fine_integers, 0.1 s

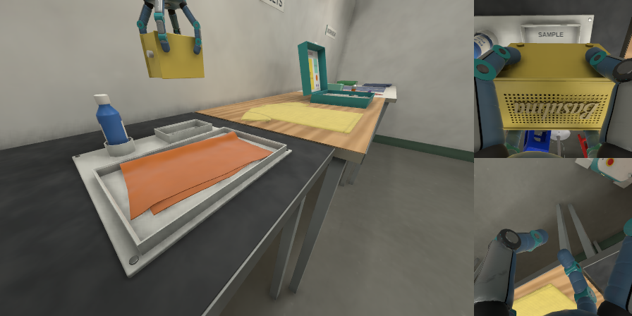R 391 -330 183, -1 0 -100, 37 93 0, 19, tips 0 -16 123, 96 0 109, 0 16 123, -95 0 110. L 572 252 212, 0 0 -100, 97 25 0, 89, tips 0 51 123, 51 0 123, 0 -51 123, -52 0 123. Base. Head 12 29. Camera 168 18 164, 86 18 -48, 20 -98 0
39138,-33049,18266,-5906,-30775,-7,1927,0,-1642,12298,9586,0,10884,0,1625,12287,-9477,0,10989,57213,25154,21181,19193,24860,24,8883,0,5097,12320,5068,0,12298,0,-5126,12340,-5196,0,12314,0,0,0,2016,4983

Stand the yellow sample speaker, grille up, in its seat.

39099,-33063,18277,-5910,-30779,-11,1962,0,-1622,12350,9601,0,10870,0,1680,12322,-9685,0,10784,57192,25144,21216,19193,24857,29,7408,0,2589,12015,768,-600,11098,-200,-726,11040,-797,-600,11114,3,5,-9,2009,4982
